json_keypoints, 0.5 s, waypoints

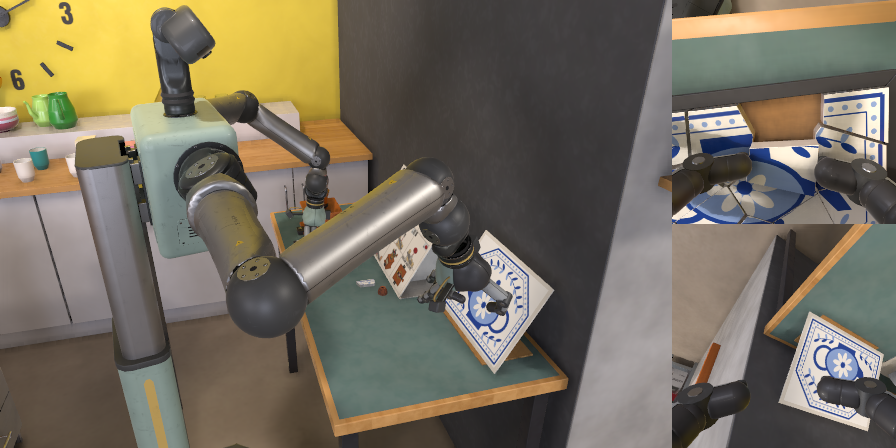R 466 -482 342, 45 14 -88, -47 88 -10, 41, tips 0 -30 130, 23 100 132, 0 28 131, -23 102 129. L 463 409 37, -11 3 -99, 31 95 -1, 38, tips 0 28 129, 23 -103 128, 0 -28 130, -23 -103 128. Base. Camera -64 -1133 903, 33 83 -44, 92 -38 -3
{"right": {"points": [412.0, -498.4, 448.2, 480.2, -508.3, 345.4, 451.5, -455.0, 339.2], "thumb": [0.0, -30.4, 129.6], "index": [23.0, 100.0, 131.5], "middle": [0.0, 28.2, 130.8], "ring": [-23.0, 102.5, 128.9]}, "left": {"points": [476.9, 405.3, 156.4, 472.3, 436.3, 37.0, 454.3, 381.1, 37.5], "thumb": [0.0, 28.2, 129.3], "index": [23.0, -103.5, 127.8], "middle": [0.0, -27.5, 130.5], "ring": [-23.0, -103.2, 128.0]}, "base": [0.0, 0.0, 0.000]}

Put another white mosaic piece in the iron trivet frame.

{"right": {"points": [412.2, -498.5, 448.1, 480.3, -508.3, 345.2, 451.6, -455.1, 339.1], "thumb": [0.0, -30.2, 129.7], "index": [23.0, 103.5, 128.0], "middle": [0.0, 28.3, 130.8], "ring": [-23.0, 102.5, 128.8]}, "left": {"points": [477.0, 405.7, 152.0, 469.9, 428.9, 32.5, 456.4, 387.6, 33.1], "thumb": [0.0, 19.2, 125.2], "index": [23.0, -103.5, 127.7], "middle": [0.0, -13.6, 124.5], "ring": [-23.0, -103.3, 127.9]}, "base": [0.0, 0.2, 0.000]}
